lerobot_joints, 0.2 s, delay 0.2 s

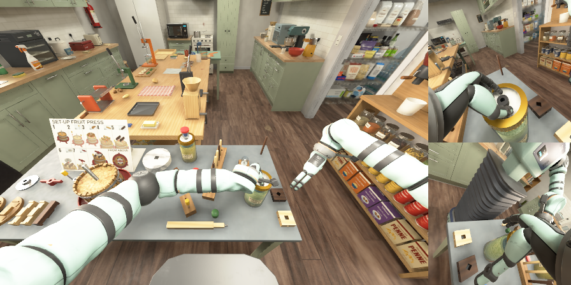R joints 38 69 -36 90 152 -119 -59, 383 -339 225, 1 0 -100, -57 82 0, 81, tips 13 -23 96, 18 100 98, 3 101 99. L joints 61 7 -72 88 39 -76 124, 415 -197 184, -2 -50 -86, -100 8 -3, 20, tips 13 -17 104, 13 -62 106, 5 -37 58. Torso joints 362. Base. Head 0 42. Camera 91 -3 698, 72 0 -69, 0 -100 0
{"right_j1.pos": 38.2, "right_j2.pos": 68.7, "right_j3.pos": -36.2, "right_j4.pos": 90.2, "right_j5.pos": 152.1, "right_j6.pos": -118.9, "right_j7.pos": -59.3, "right_grip.pos": 100, "right_thumb_x.pos": 12.9, "right_thumb_y.pos": -23.1, "right_thumb_z.pos": 95.7, "right_index_x.pos": 17.8, "right_index_y.pos": 99.7, "right_index_z.pos": 98.0, "right_middle_x.pos": 3.2, "right_middle_y.pos": 100.8, "right_middle_z.pos": 99.0, "left_j1.pos": 60.9, "left_j2.pos": 6.6, "left_j3.pos": -72.3, "left_j4.pos": 88.5, "left_j5.pos": 39.0, "left_j6.pos": -75.8, "left_j7.pos": 124.1, "left_grip.pos": 25, "left_thumb_x.pos": 13.3, "left_thumb_y.pos": -16.8, "left_thumb_z.pos": 104.5, "left_index_x.pos": 12.8, "left_index_y.pos": -62.2, "left_index_z.pos": 105.8, "left_middle_x.pos": 5.3, "left_middle_y.pos": -37.0, "left_middle_z.pos": 58.1, "t1.pos": 361.9, "forward.pos": 0.0, "left.pos": 0.0, "turn_left.pos": 0.0, "pan.pos": 0.0, "tilt.pos": 41.9}

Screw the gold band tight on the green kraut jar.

{"right_j1.pos": 38.2, "right_j2.pos": 68.7, "right_j3.pos": -36.2, "right_j4.pos": 90.2, "right_j5.pos": 152.1, "right_j6.pos": -118.9, "right_j7.pos": -59.3, "right_grip.pos": 100, "right_thumb_x.pos": 13.0, "right_thumb_y.pos": -21.8, "right_thumb_z.pos": 97.0, "right_index_x.pos": 17.8, "right_index_y.pos": 100.5, "right_index_z.pos": 97.0, "right_middle_x.pos": 3.7, "right_middle_y.pos": 101.2, "right_middle_z.pos": 98.4, "left_j1.pos": 61.4, "left_j2.pos": 6.9, "left_j3.pos": -71.3, "left_j4.pos": 89.6, "left_j5.pos": 40.4, "left_j6.pos": -77.4, "left_j7.pos": 124.1, "left_grip.pos": 26, "left_thumb_x.pos": 12.4, "left_thumb_y.pos": -16.2, "left_thumb_z.pos": 104.5, "left_index_x.pos": 12.8, "left_index_y.pos": -62.1, "left_index_z.pos": 105.8, "left_middle_x.pos": 5.3, "left_middle_y.pos": -36.9, "left_middle_z.pos": 61.8, "t1.pos": 361.9, "forward.pos": 0.0, "left.pos": 0.1, "turn_left.pos": 0.0, "pan.pos": -0.2, "tilt.pos": 41.9}
